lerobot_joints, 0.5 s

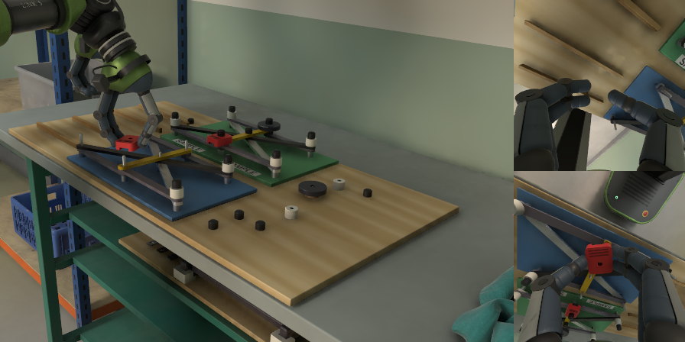R joints -22 -20 112 -40 -86 -97, 345 -190 104, 0 0 -100, -49 87 0, 31, tips 0 -24 145, 12 24 146, -12 24 146. L joints -12 -7 102 33 -71 122, 439 87 107, 0 0 -100, 41 -91 1, 21, tips 0 20 129, 12 -19 131, -12 -19 131. Torso joints 817. Base. Camera -161 -1029 429, 65 66 -37, 72 -69 4
{"right_j1.pos": -21.8, "right_j2.pos": -20.5, "right_j3.pos": 112.2, "right_j4.pos": -39.7, "right_j5.pos": -86.4, "right_j6.pos": -97.2, "right_grip.pos": 24, "right_thumb_x.pos": 0.0, "right_thumb_y.pos": -23.8, "right_thumb_z.pos": 144.9, "right_index_x.pos": 11.5, "right_index_y.pos": 23.9, "right_index_z.pos": 146.4, "right_middle_x.pos": -11.5, "right_middle_y.pos": 23.9, "right_middle_z.pos": 146.5, "left_j1.pos": -11.9, "left_j2.pos": -7.2, "left_j3.pos": 101.5, "left_j4.pos": 33.3, "left_j5.pos": -70.9, "left_j6.pos": 121.8, "left_grip.pos": 17, "left_thumb_x.pos": 0.0, "left_thumb_y.pos": 19.7, "left_thumb_z.pos": 129.1, "left_index_x.pos": 11.5, "left_index_y.pos": -18.9, "left_index_z.pos": 131.0, "left_middle_x.pos": -11.5, "left_middle_y.pos": -18.8, "left_middle_z.pos": 130.9, "t1.pos": 816.9, "forward.pos": 0.0, "left.pos": 0.0, "turn_left.pos": 0.0}

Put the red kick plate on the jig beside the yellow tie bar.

{"right_j1.pos": -23.3, "right_j2.pos": -16.5, "right_j3.pos": 107.5, "right_j4.pos": -37.9, "right_j5.pos": -103.4, "right_j6.pos": -75.1, "right_grip.pos": 13, "right_thumb_x.pos": 0.0, "right_thumb_y.pos": -8.8, "right_thumb_z.pos": 140.0, "right_index_x.pos": 11.5, "right_index_y.pos": 13.0, "right_index_z.pos": 143.3, "right_middle_x.pos": -11.5, "right_middle_y.pos": 11.7, "right_middle_z.pos": 143.1, "left_j1.pos": -11.9, "left_j2.pos": -7.2, "left_j3.pos": 101.5, "left_j4.pos": 33.3, "left_j5.pos": -70.9, "left_j6.pos": 121.8, "left_grip.pos": 17, "left_thumb_x.pos": 0.0, "left_thumb_y.pos": 19.8, "left_thumb_z.pos": 129.1, "left_index_x.pos": 11.5, "left_index_y.pos": -18.8, "left_index_z.pos": 130.8, "left_middle_x.pos": -11.5, "left_middle_y.pos": -18.8, "left_middle_z.pos": 130.7, "t1.pos": 817.0, "forward.pos": 0.0, "left.pos": 0.0, "turn_left.pos": 0.0}
